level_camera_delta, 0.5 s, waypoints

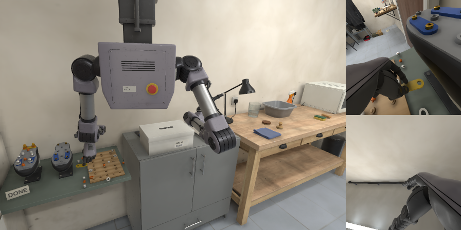R 253 246 1137, 72 -68 11, -50 -41 76, 96, tips 15 -12 123, 26 105 124, 5 106 125, -16 106 122, -40 102 103. L -554 756 1110, -31 95 5, -46 -20 86, 0, tips 14 -40 124, 22 -61 126, 5 -45 63, -12 -42 57, -28 -40 51. Base. Camera 813, 1 34 94, 100 -3 0

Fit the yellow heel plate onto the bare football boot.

R500500500 L502415536541445525501t502487495i499513495m500500499r500499499l500500500
